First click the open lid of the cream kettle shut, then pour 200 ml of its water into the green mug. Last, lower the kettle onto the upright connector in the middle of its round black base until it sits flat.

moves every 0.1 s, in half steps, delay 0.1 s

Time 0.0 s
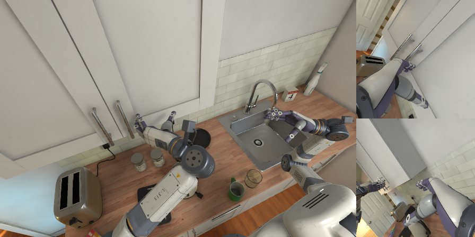C547 R588637360408515463460468586096t515488623i521606624m504606625r487607622l472604602e639721361 L471600348488516598599503512096t515512623i521394624m504394625r487393622l472396602e447632257

hold
R500496500 L500498500
R500488500e500488500 L500488500e500488500
R500476500e500476500 L500476500e500476500
R500464500e499464497 L500462500e500462500
R500454500e500454500 L501454498e500454500
R500442500e502442505 L500442500e502448501
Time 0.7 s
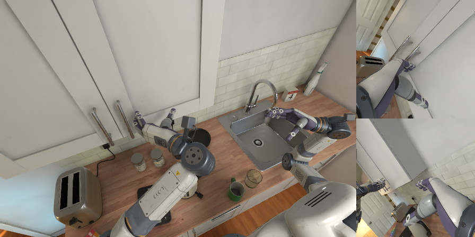C547 R588633360408515463460468586096t515488623i521606624m504606625r487607622l472604602e639717361 L471596348488516598599503511096t515512623i521394624m504394625r487393622l472396602e447628258

R500442500e504442506 L500442500e502448501
R500448500e503448504 L500448500e502450501
R500454500e500454500 L500454500e500454500
R500452500e500454500 L500454500e500454500
R500452500e500452500 L500452500e500452500
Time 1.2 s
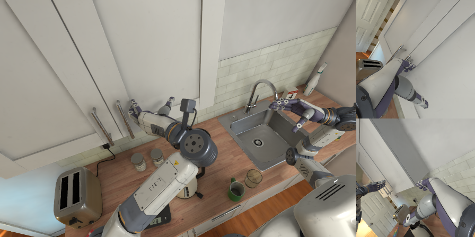C547 R588621360408515463460468586096t515488623i521606624m504606625r487607622l472604602e640704362 L472584348488516598599503511096t515512623i521394624m504394625r487393622l472396602e448616258

R500454500e500454500 L500454500e500452500
R500454500e500454500 L500452500e500454500
R500456500e498456499 L500456500e500456500
R500454500e500454500 L500454500e500454500
R500454500e500454500 L500454500e500454500
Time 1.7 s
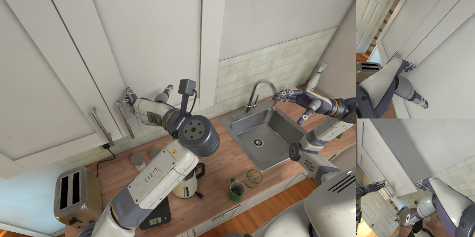C547 R588609360408515463460468586096t515488623i521606624m504606625r487607622l472604602e640693362 L472572348488516598599503511096t515512623i521394624m504394625r487393622l472396602e448605258

R500454500e500454500 L500452500e500454500
R500456500e500456500 L500456500e500456500
R500458500e499458497 L500458500e498456499
R500454500e500454500 L500456500e498454499
R500454500e500454500 L500454500e500454500
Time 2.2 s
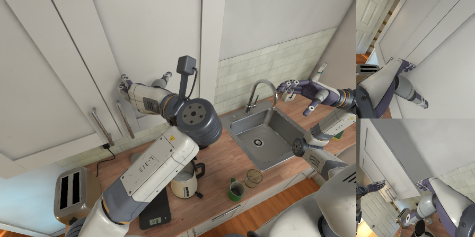C547 R588598360408515463460468586096t515488623i521606624m504606625r487607622l472604602e640683362 L472561348488516598599503511096t515512623i521394624m504394625r487393622l472396602e448594258

R500456500e500456500 L500456500e500456500
R500464500e498464495 L500464500e498460499
R500476500e495476491 L500476500e496468498
hold
R500498500
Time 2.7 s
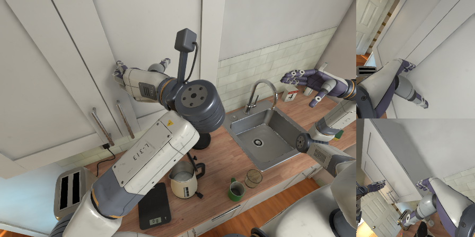C547 R588589360408515463460468586096t515488623i521606624m504606625r487607622l472604602e639673361 L472552348488516598599503511096t515512623i521394624m504394625r487393622l472396602e447584258

hold
hold
hold
hold
B500502505
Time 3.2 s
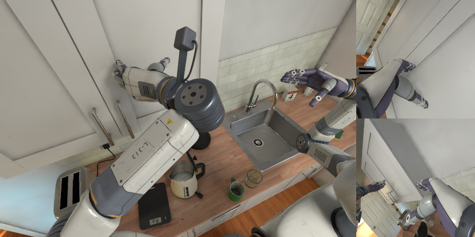C547 R588589360408515463460468586096t515488623i521606624m504606625r487607622l472604602e639673361 L471552348488516598599502512096t515512623i521394624m504394625r487393622l472396602e447584257

B500507519
B500513537
B500518553
B501522563
B502524568
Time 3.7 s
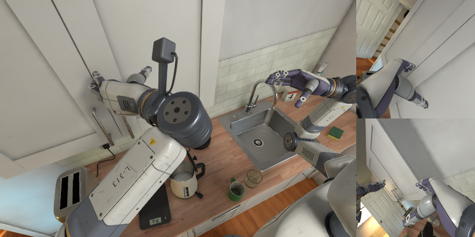C547 R576589359412514455453468582096t515488623i521606624m504606625r487607622l472604602e625673364 L461551337479516597598503520096t515512623i521394624m504394625r487393622l472396602e444584244

B503523564
B504518554
B503513538
B501506520
hold
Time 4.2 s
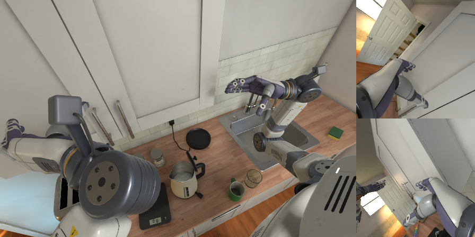C547 R541589350424515437436468570096t515488623i521606624m504606625r487607622l472604602e592673368 L433552304460516590591502541096t515512623i521394624m504394625r487393622l472396602e439584212

hold
hold
hold
hold
hold
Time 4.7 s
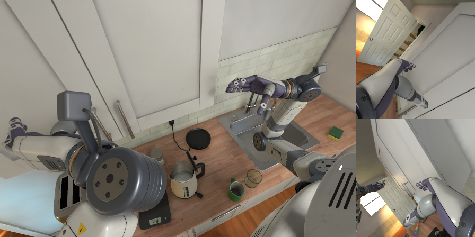C547 R543589352424515437436468570096t515488623i521606624m504606625r487607622l472604602e591673368 L435552305459516590591503541096t515512623i521394624m504394625r487393622l472396602e439584211

hold
hold
hold
hold
hold
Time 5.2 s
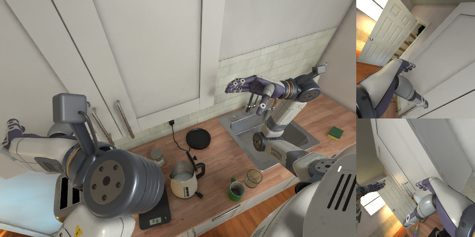C547 R543589351424515437436468570096t515488623i521606624m504606625r487607622l472604602e590673368 L435552305459516590591503541096t515512623i521394624m504394625r487393622l472396602e439584211

hold
R497498494497498500500
R497496486494492500500e504500501
R496494472492484500500e510498501
R495490456484474499500e516498504
